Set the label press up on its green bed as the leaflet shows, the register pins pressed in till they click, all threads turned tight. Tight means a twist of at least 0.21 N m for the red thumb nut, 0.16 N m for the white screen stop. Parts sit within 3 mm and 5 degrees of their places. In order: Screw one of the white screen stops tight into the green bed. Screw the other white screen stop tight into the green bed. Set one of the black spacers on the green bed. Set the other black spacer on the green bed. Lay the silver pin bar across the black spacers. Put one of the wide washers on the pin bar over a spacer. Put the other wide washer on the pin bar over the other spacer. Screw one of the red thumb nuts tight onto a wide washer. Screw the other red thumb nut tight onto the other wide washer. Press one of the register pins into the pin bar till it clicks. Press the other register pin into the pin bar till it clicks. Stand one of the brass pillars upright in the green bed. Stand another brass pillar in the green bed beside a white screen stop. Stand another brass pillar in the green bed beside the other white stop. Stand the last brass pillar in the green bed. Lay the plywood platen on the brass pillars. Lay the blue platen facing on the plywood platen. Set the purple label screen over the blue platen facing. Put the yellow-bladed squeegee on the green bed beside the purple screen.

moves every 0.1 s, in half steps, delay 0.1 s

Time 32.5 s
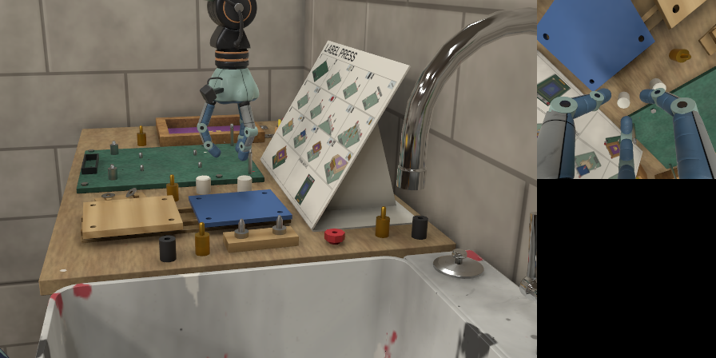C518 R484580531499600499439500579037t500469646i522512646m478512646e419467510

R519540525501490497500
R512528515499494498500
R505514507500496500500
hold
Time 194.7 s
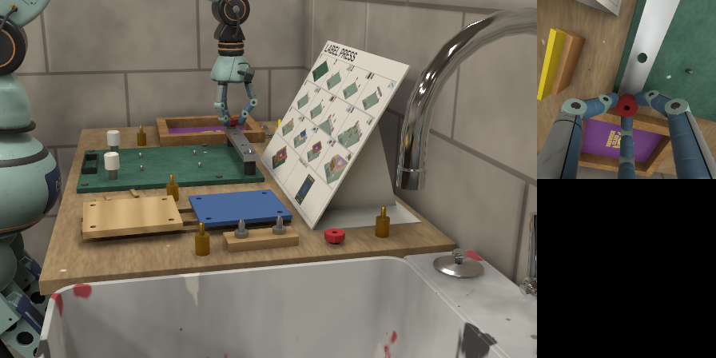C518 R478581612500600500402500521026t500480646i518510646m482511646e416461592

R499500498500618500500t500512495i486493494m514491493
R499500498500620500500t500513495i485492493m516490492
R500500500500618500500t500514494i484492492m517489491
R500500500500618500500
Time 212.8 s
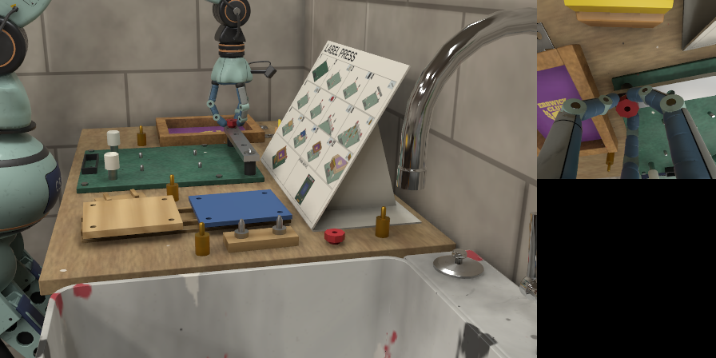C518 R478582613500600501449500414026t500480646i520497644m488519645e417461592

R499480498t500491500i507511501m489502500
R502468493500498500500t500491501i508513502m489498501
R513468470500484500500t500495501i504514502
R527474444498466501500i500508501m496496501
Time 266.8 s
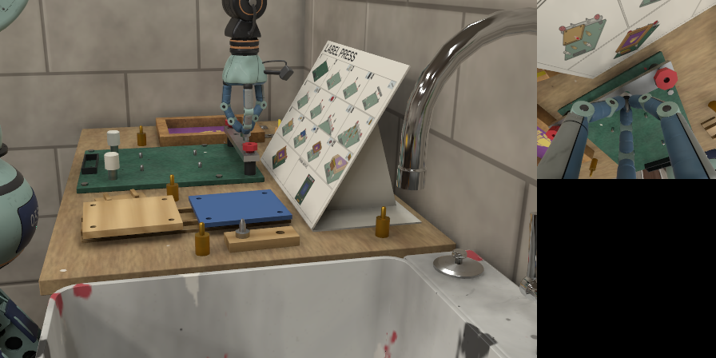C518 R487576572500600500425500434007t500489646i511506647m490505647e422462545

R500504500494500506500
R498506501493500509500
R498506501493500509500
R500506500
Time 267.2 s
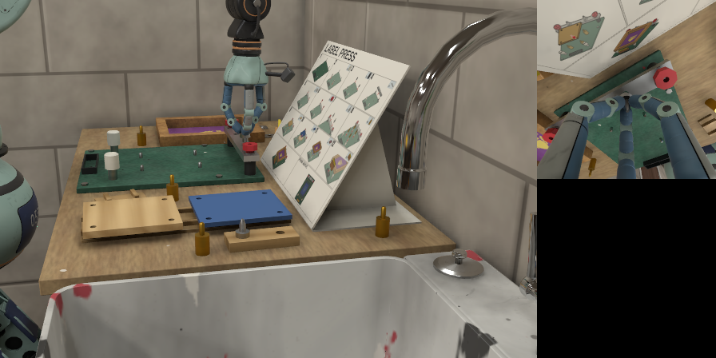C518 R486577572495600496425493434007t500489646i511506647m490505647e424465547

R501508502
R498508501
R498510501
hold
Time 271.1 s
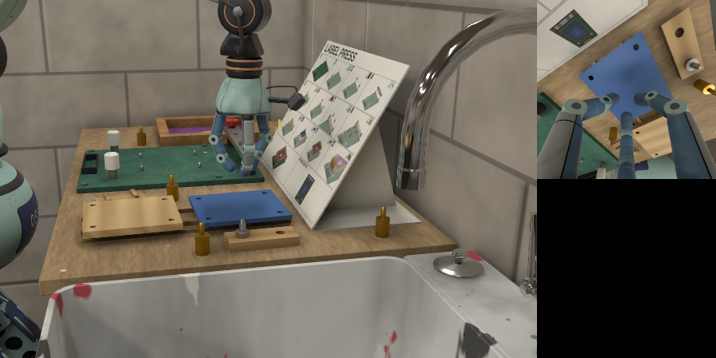C518 R488577498498600500426498433024t500480646i518510646m482510647e424462515

R500514392501500497500
R500520404
R501526432
R501528461499500498500
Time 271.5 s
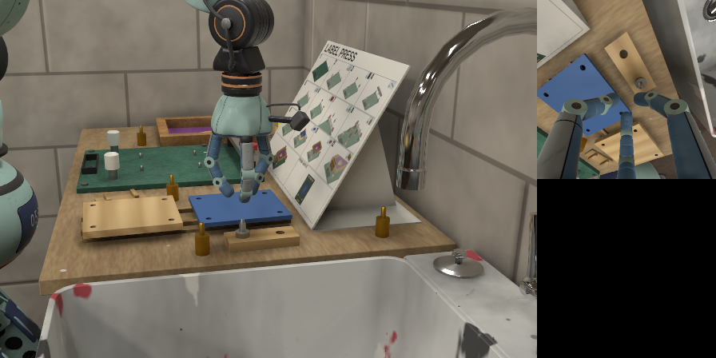C518 R488581476499600501426500433024t500480646i518510646m482510647e427467505

R501518485
hold
R500500500
hold
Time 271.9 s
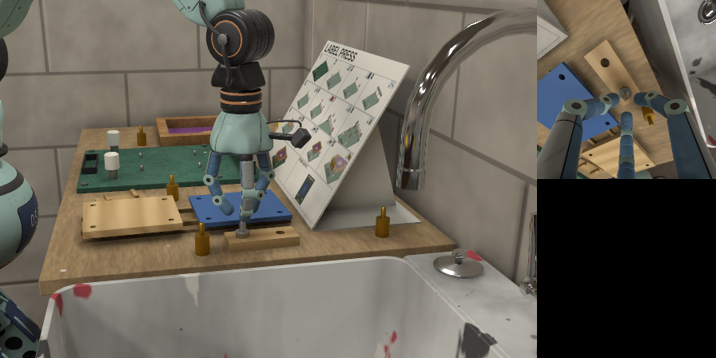C518 R489584472500600501426501433024t500480646i518510646m482510647e428468503

R501502502
R501514502
R501526504
R501530502
R500526500
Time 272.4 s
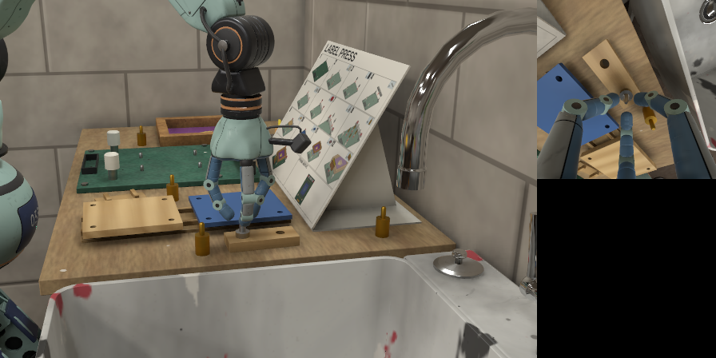C518 R489588473500600501426500433024t500480646i518510646m482510647e430470503

R500516500
hold
hold
hold
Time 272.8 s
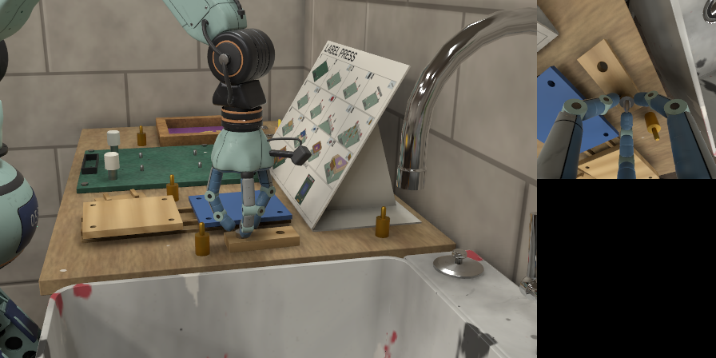C518 R489591473500600501426500433024t500480646i518510646m482510647e431471502

Rt500504500i492495500m504497500
hold
Rt500504500i496498500m505497500
Rt500504501i496498500m505497500
Rt500504500m505497500
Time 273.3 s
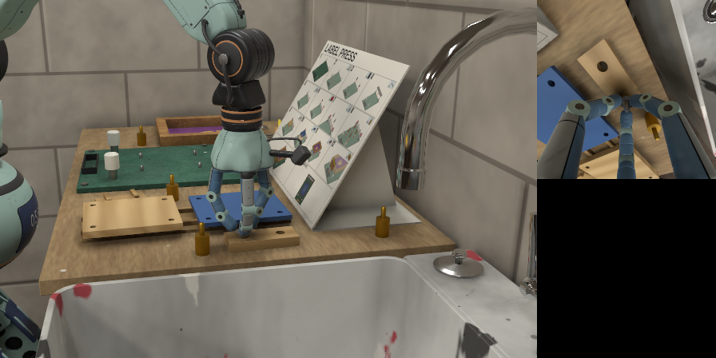C518 R489591473500600501425500433013t500485646i512506647m486508647e431471502

Rt500504500
Rt500503498i495497497m505497497
Rt500505497i491495495m509495495
Rt500506497i489494494m510495494
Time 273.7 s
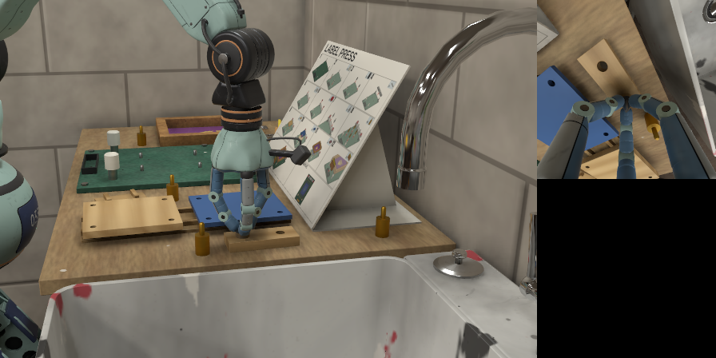C518 R489591473500600501425500433008t500488646i511505647m489506647e431471502

Rt500506497m510495494
Ri489495494
Rt500506497m511495494
hold
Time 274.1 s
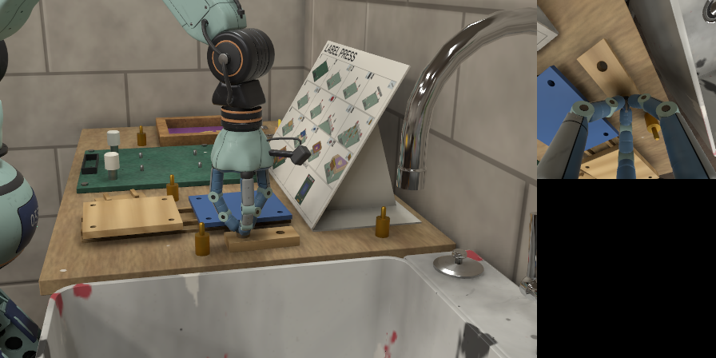C518 R489591473500600501425500433007t500489646i511505647m489505647e431471502

hold
R500488500i488494493m511494493
R500476500
R499470503
R498470511
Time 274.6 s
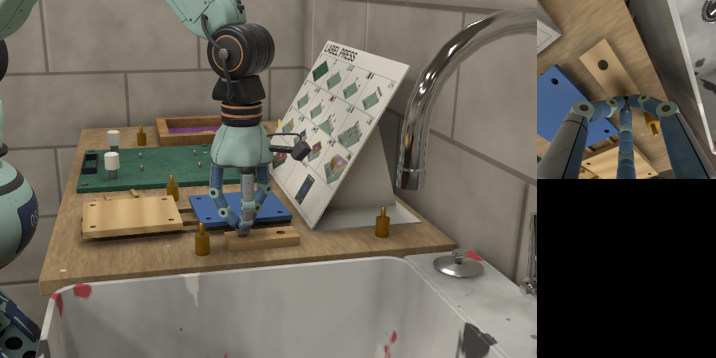C518 R489588473500600501426500433007t500489646i511505647m489505647e429470503

R493476541498498501500
R487480570498494501500
R478484601500490500500
R475488615501490502500
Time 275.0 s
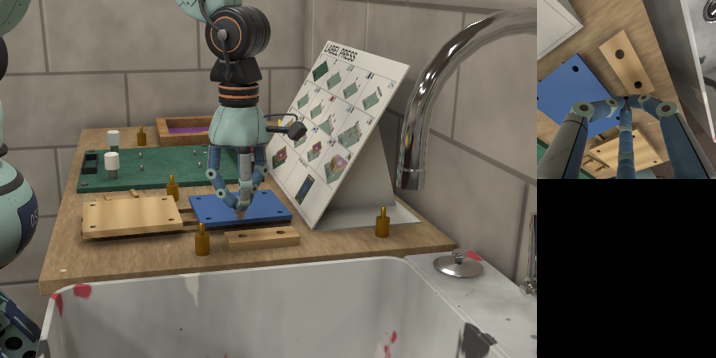C518 R487583481500600500427500432007t500489646i511505647m489505647e426465508

R474488624501490502500
R474490626502490499500
R475490628502490499500
R475488628503490501500
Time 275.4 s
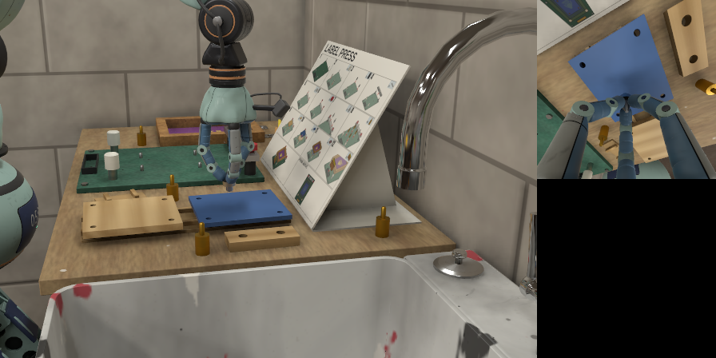C518 R480580511500600500433500426007t500489646i511505647m489505647e418457523

R481488627503490501500
R488490629501490502500
R496490628501490502500
R505488628502490499500
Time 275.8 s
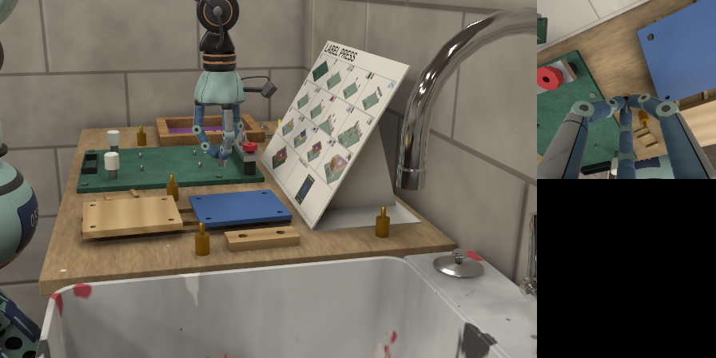C518 R476578539499600499439499421007t500489646i511505647m489505647e414455533

R510490630502488499500
R514490631503488501500
R516490630503490501500
R516490630502490499500
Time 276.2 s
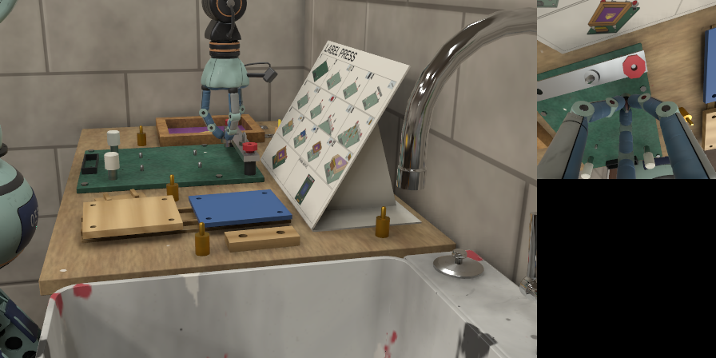C518 R478576563500600499445499416007t500489646i511505647m489505647e416457541

R513492621502490499500
R511496611503492501500
R510506581503494501500
R507514550502496499500
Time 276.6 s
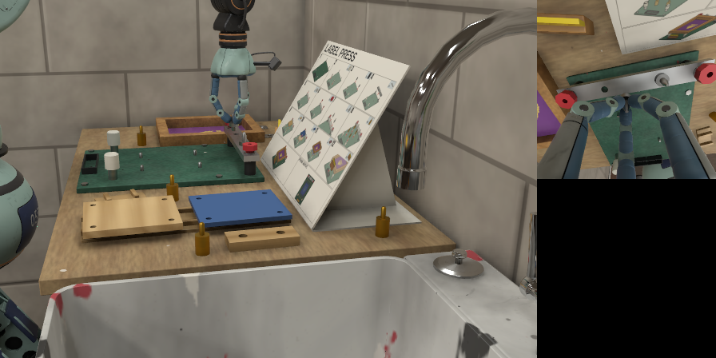C518 R480574590499600499451499413007t500489646i511505647m489505647e419463552

R504510522
R502504506
hold
R500500500
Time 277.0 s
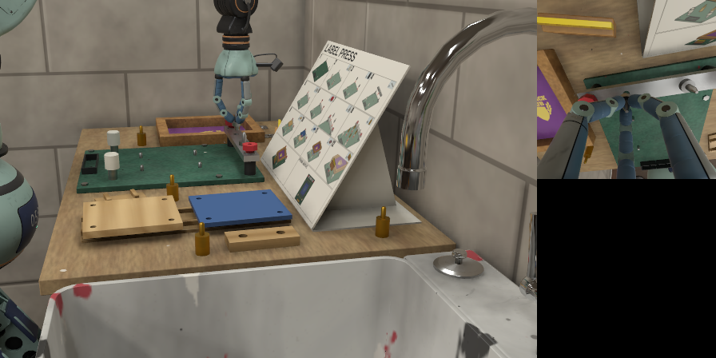C518 R481576596500600500453500412007t500489646i511505647m489505647e421466556

hold
R500502500496500501500
R500504500493500505500
R500506500491500505500
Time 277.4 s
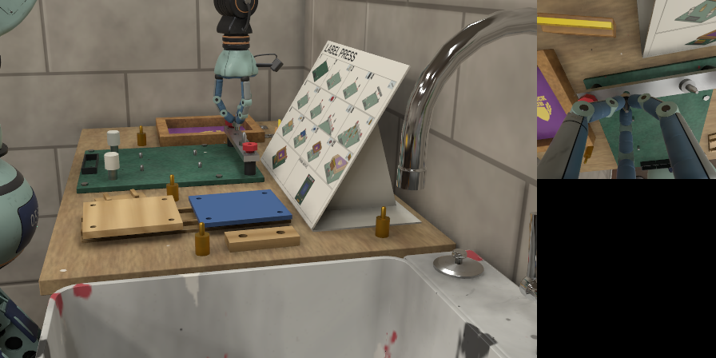C518 R481576596499600498453498412007t500489646i511505647m489505647e422467557

R501506502491500505500
R498506501492500503500
R500506500
R500508500
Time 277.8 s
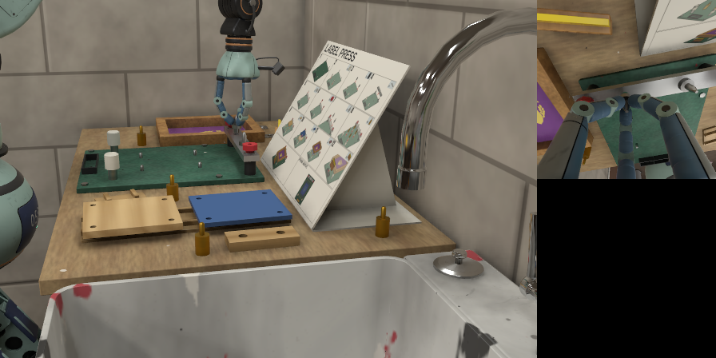C518 R481578596496600493453491412007t500489646i511505647m489505647e423469559

R500510500
R500508500
R500504500
hold
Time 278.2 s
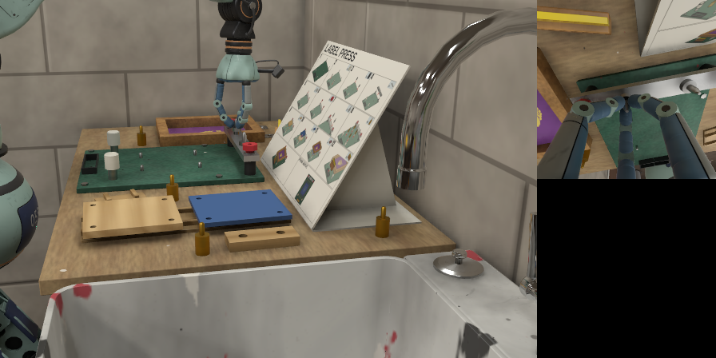C518 R481579596496600492453492412007t500489645i511505647m489505647e424470559

hold
R500510500
R500518500
R500522500
R500524500
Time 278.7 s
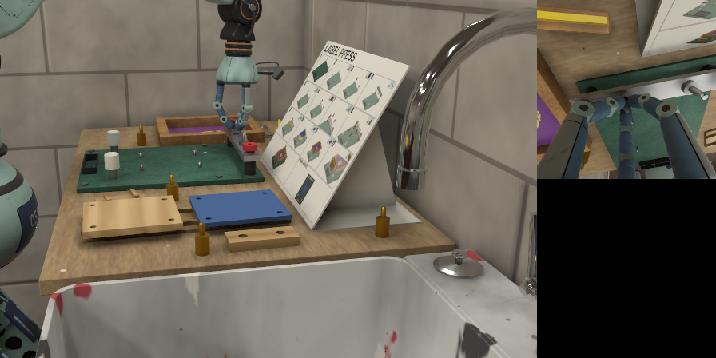C518 R481580597496600493453492412007t500489645i510505647m489505646e424470559

R500522500501500502500
R500514500
R500510500
R500504500
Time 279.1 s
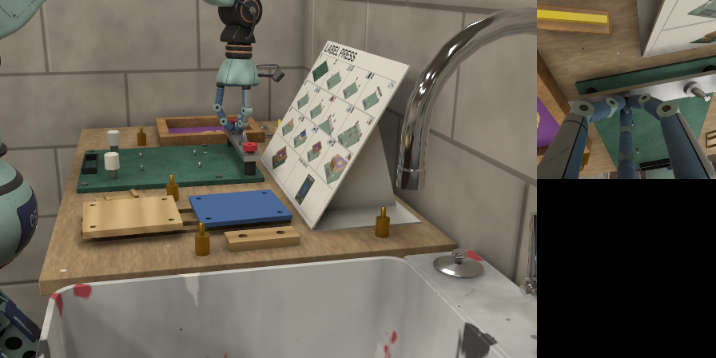C518 R481581597496600493453492412007t500489645i510506646m489506646e425471560

R500498500
R500496500
R500494500
hold
hold
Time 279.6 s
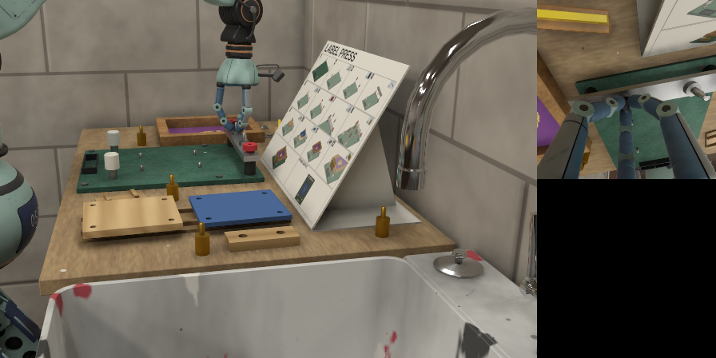C518 R481581597495600493453491412007t500489645i510505647m489505646e424470559

Rt500506497
R500494500t500501498i494497496m506498496
R500492500t500492500i504503499m496503499
R500488500t500486501i511507500m489507500
R500476500t500486502i514509501m487508501
R497462497i511506501m490506501
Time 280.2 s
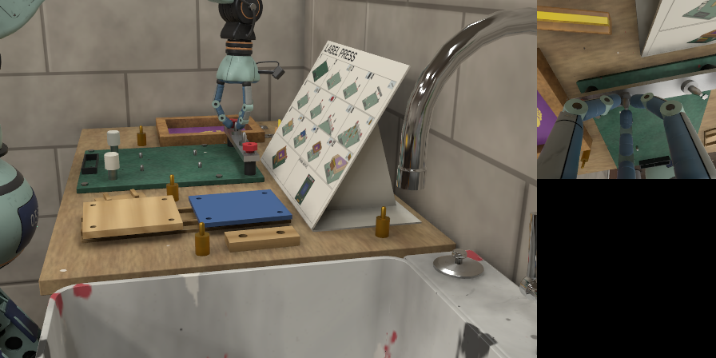C518 R481579597496600493453492412022t500479646i515509646m484509646e424470559

R479460482506500494500i505503501m496503501
R465470461511500490500t500499500i501501500
R479486423511500490500
R503500389508500493500
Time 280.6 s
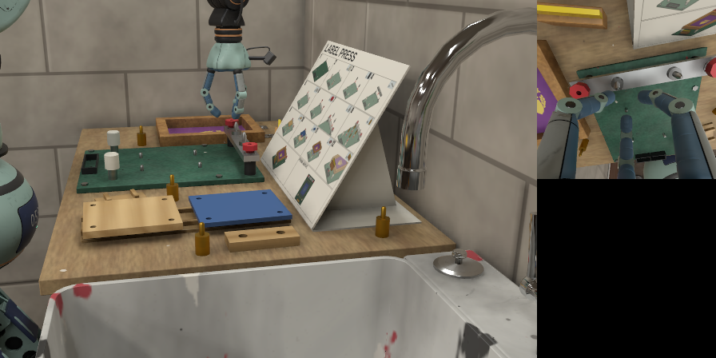C518 R477571587502600499453500412037t500474647i523513647m477513647e415459550

R518508377506500494500
R524508375504500494500
R523506378503500497500
R524506375503500497500
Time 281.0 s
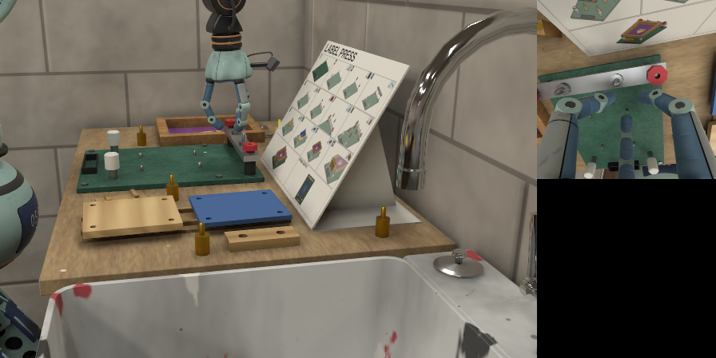C518 R482573561506600504453506412036t500474647i522513647m477513647e414455538

R525506372504500494500
R526506374504500494500
R525506377502500495500
R525506379502500495500
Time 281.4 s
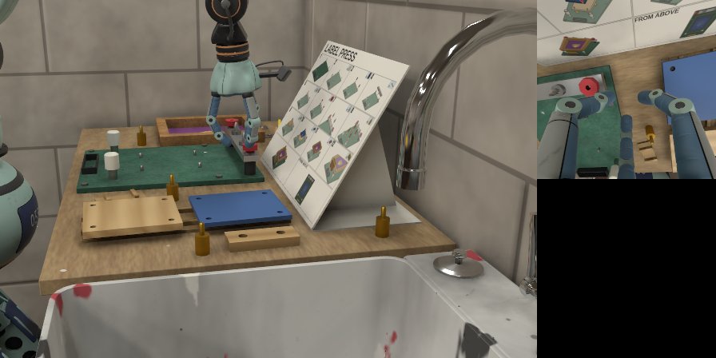C518 R487574537509599508453511413036t500474647i522513647m477513647e415455531

R524506375502500495500
R524506375502500495500
R524506375504500494500
R525506379504500494500
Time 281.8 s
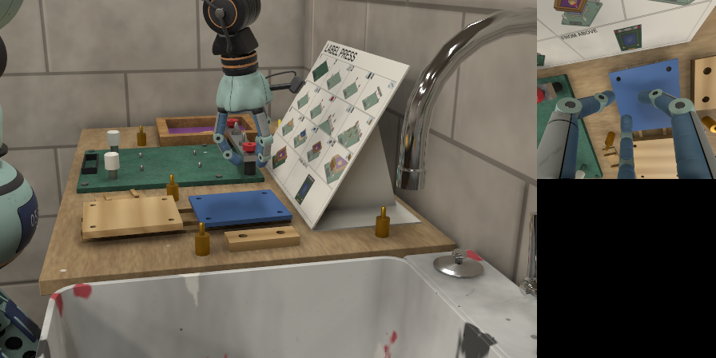C518 R493575506513598512454517413036t500474647i522513647m477513647e420459517

R526506376502500495500
R527508378502500495500
R542508385504500494500
R564508399506500494500
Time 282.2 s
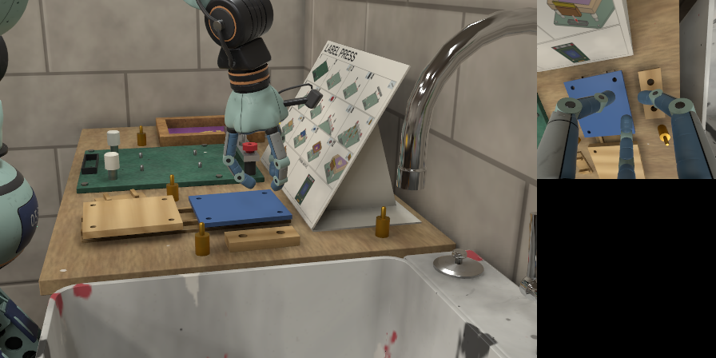C518 R501577480517597516455522414036t500474647i522513647m477513647e427467503

R591508432506500494500
R611510467504500492500
R621508502504500492500
R622508523504500494500
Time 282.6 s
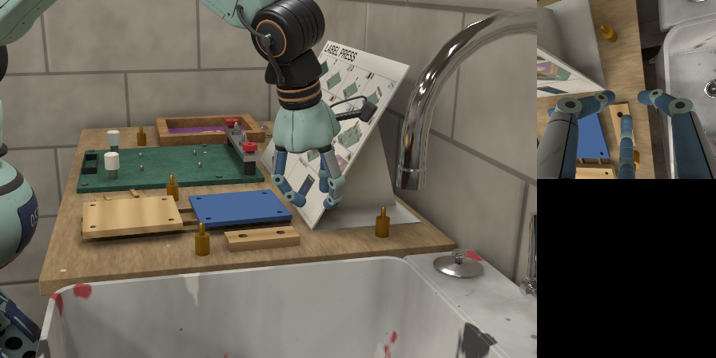C518 R520578470520596520456527414036t500474647i522513647m477513647e436480496

R612510535504502494500
R596512543504502492500
R563510546
R529510545
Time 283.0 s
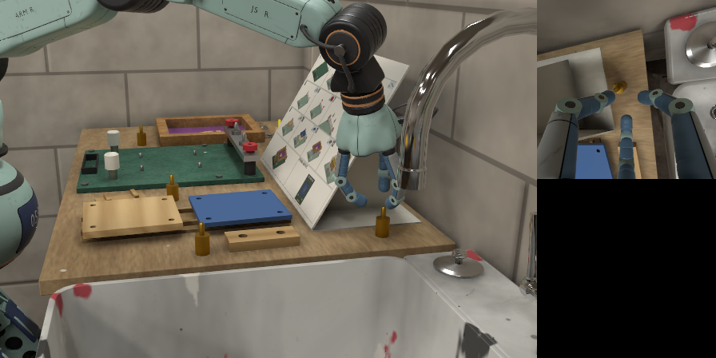C518 R542580478523595522456531415036t500474647i522513647m477513647e448502495

R509506531
hold
hold
hold
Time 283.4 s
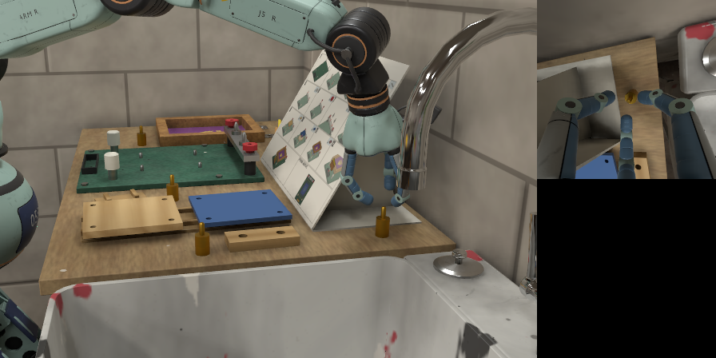C518 R544582483524594522457531415036t500474647i522513647m477513647e449504498

R500516500
R501532502
R501542502
R500540500
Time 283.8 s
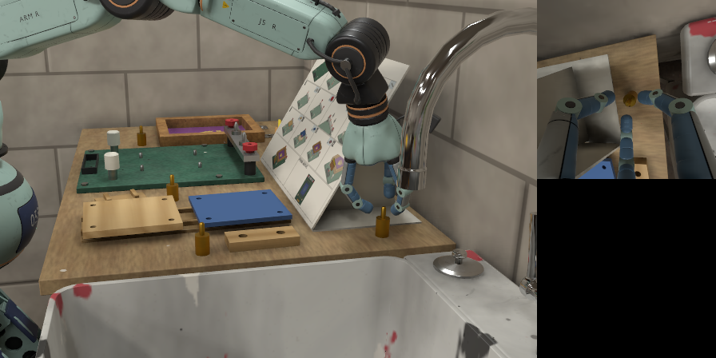C518 R544587483524594522457531416036t500474647i522513647m477513647e450506498

R500536500
R498530501
R498518501
R500504500
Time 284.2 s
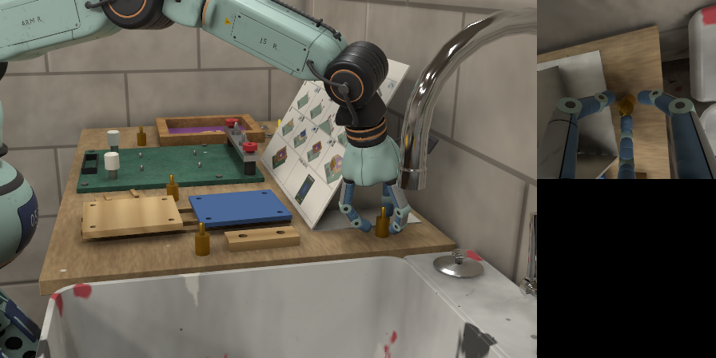C518 R544594483524594522457531416036t500474647i522513647m477513647e451509497

R500500500
hold
Rt500505500i496497500m505497500
hold
Rt500505500m505497500
Rt500505500i496498500m505497500
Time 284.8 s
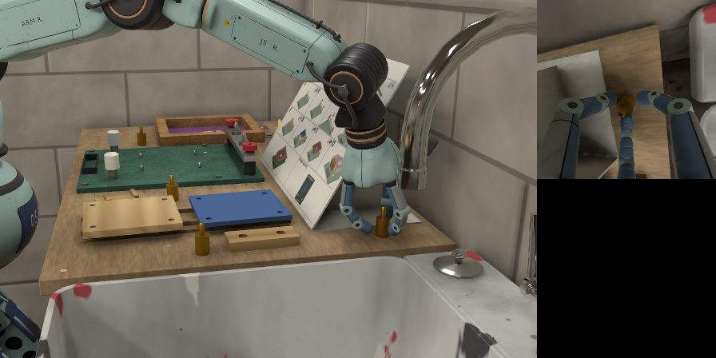C518 R544594483524594522457531416028t500478647i520511647m481511647e451509497

Rt500505500i496498500m505497500
Rt500505500i496498500m505497500
Rt500500499i496497500m501499499
Rt500499500i498499500
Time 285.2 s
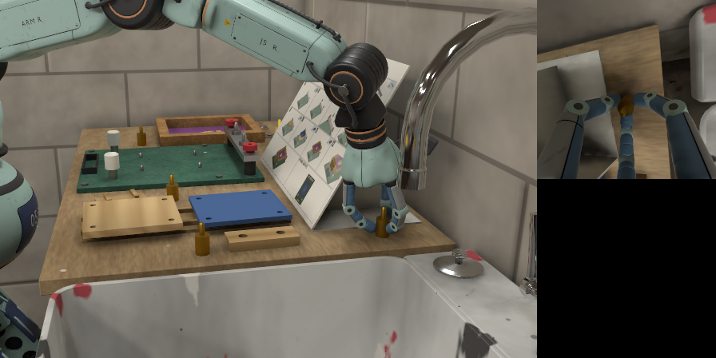C518 R544594483524594522457531416020t500482647i516509647m485509648e451509497

Rt500505498i495497498m507496497
Rt500510497i491496495m512493495
R499498498t500510496i491495495m512493495
R497484486i491495495
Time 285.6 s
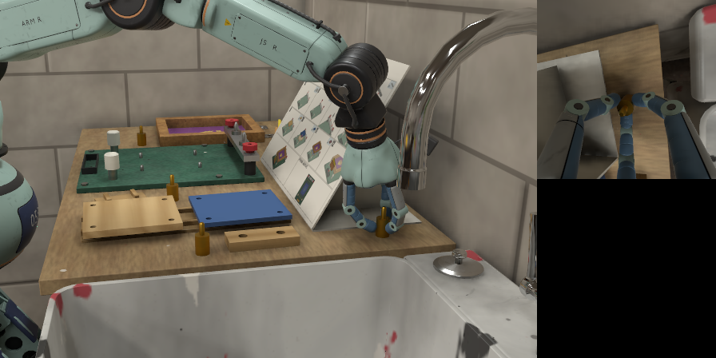C518 R544594483524594522457531416018t500483647i515508647m485508647e451509497

R488472472
R449474463m511493494
R408482460i490494495
R386484464t500509496i488494494m513492493
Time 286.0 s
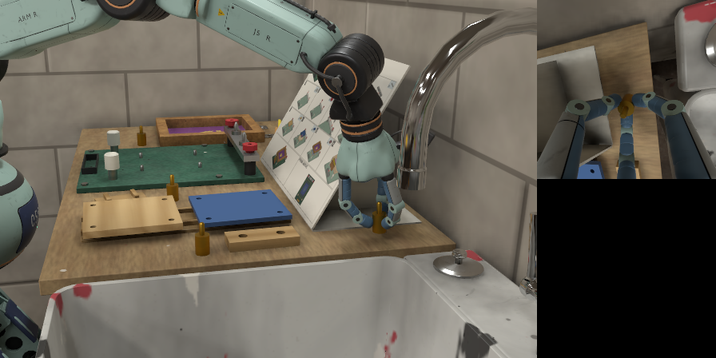C518 R537589477525594522457531416018t500483646i515509646m486509647e445496495

R380486466t500510496i487493493m514491492
R380488466t500510495m515490491
R380486472i487492492
R383482499
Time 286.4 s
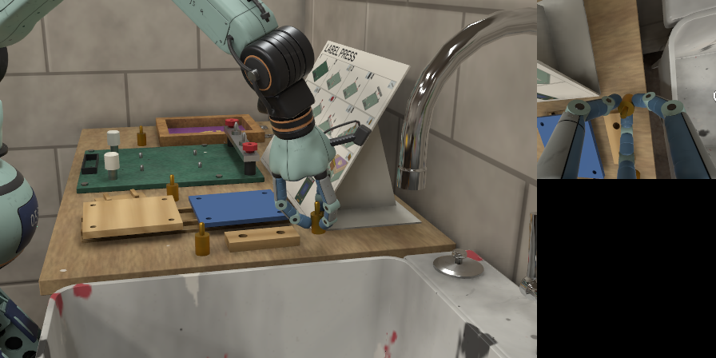C518 R514587469525594522457532416017t500484646i515509646m486509647e435481493

R387478529
R413476567
R437476598
R456476615
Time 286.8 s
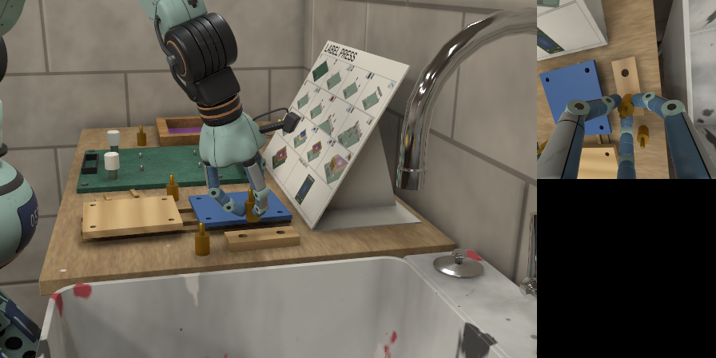C518 R489582478526594522456531416017t500484646i515508646m486508647e420462502

R464476621501502502500
R468476621
R468476621
R468476621
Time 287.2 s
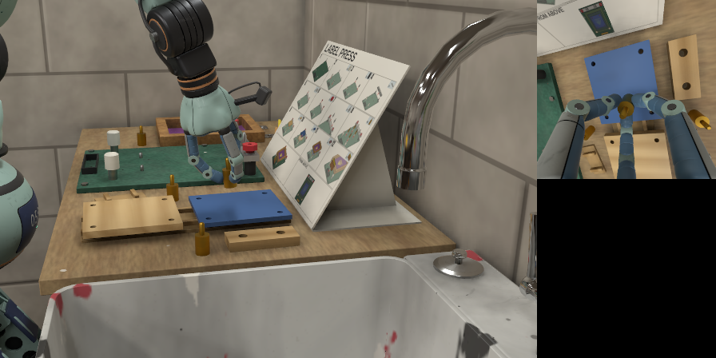C518 R481577500525594521455531416017t500484646i515508646m486508647e413454513

R468476621
R468474619
R470474619i487494493
R470476619
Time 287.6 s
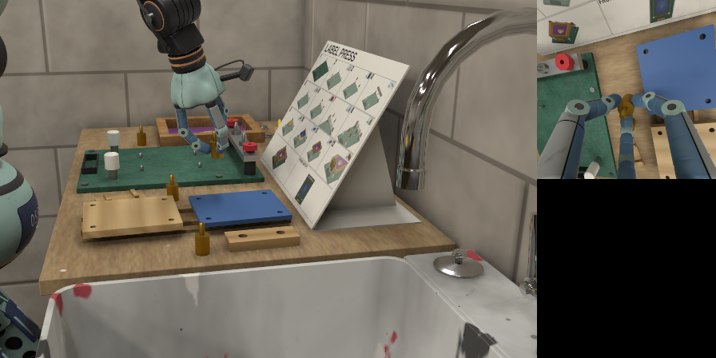C518 R474572527525595521455531416017t500484646i515508646m486508647e401448524

R468478619503500501500
R469486617
R473498609
R479524584
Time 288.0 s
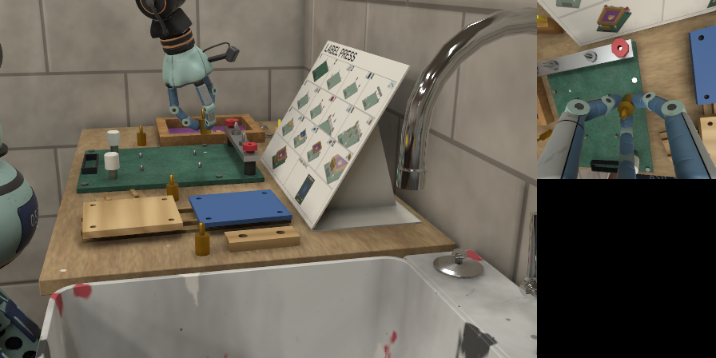C518 R467568552525595521455531416017t500484646i514508646m486508647e393445530

R484548558
R494558532
R497558516
R498550507
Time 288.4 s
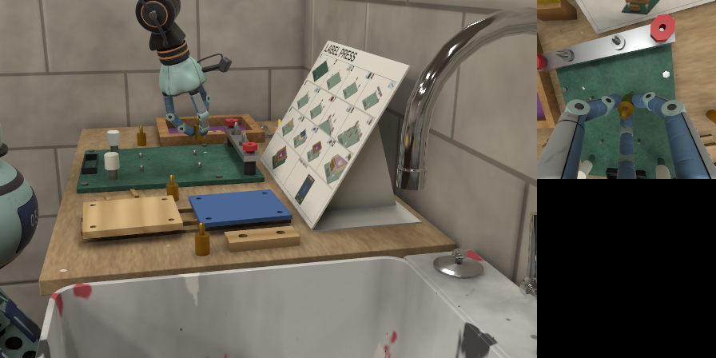C518 R463577566524595521455531416017t500484646i514509646m486508647e399448535

R499538503
R500520500
hold
R500500500
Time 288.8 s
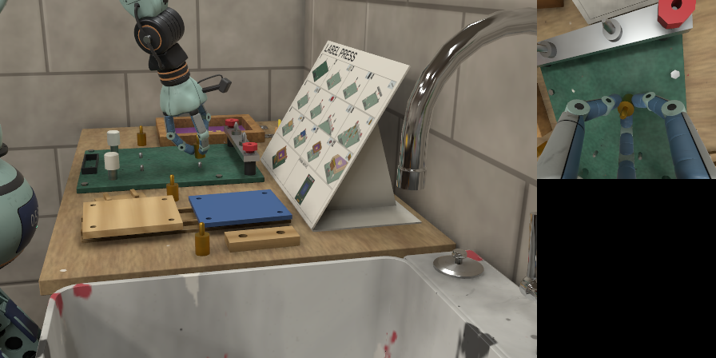C518 R463585567524595522455531416017t500484646i514509646m486508647e406451537

hold
hold
R501504502497504503500
R503508503496506506500
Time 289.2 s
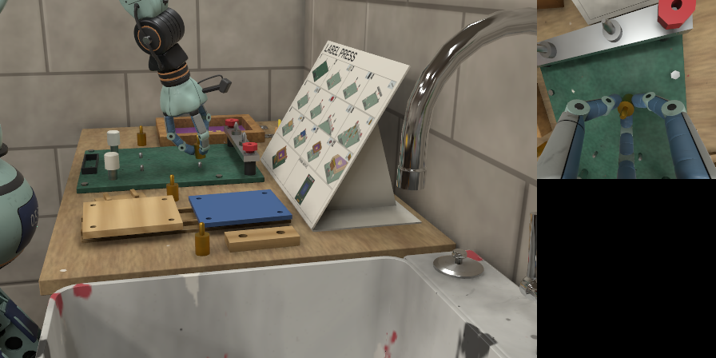C518 R463585567524595522454531416017t500484646i514509646m486508647e407451538

R503510501
R502508499
R501506497
R500508500
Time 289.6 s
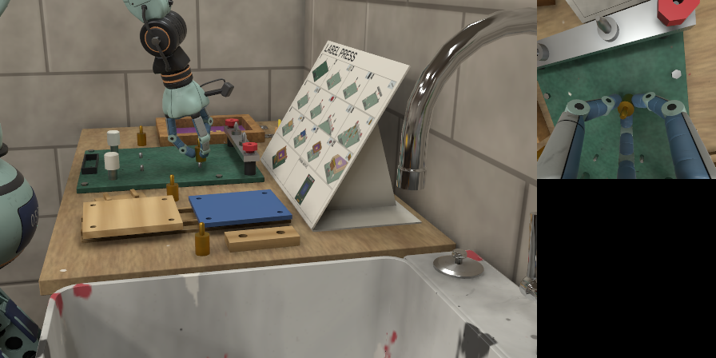C518 R463587567522595519452528417017t500484646i514509646m486508647e408452539

R500516500
R498522501
Rm514493493
R501510502m511496495
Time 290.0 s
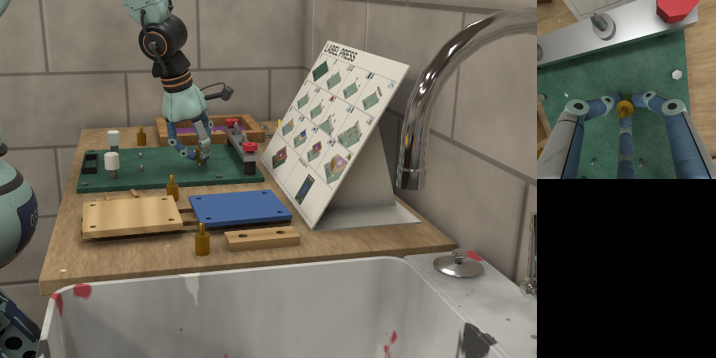C518 R463589567523595520452529417016t500483646i516508646m488505645e410453539

Rm510498496
hold
hold
R500500500i486493493m510499497
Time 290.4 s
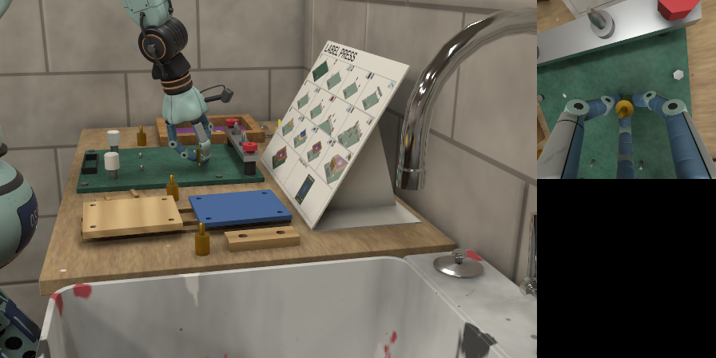C518 R463590567523595520452528417016t500483646i516508646m488504644e411454539

R500492500
R500490500
R500490500i486490493m512497495
R500494500
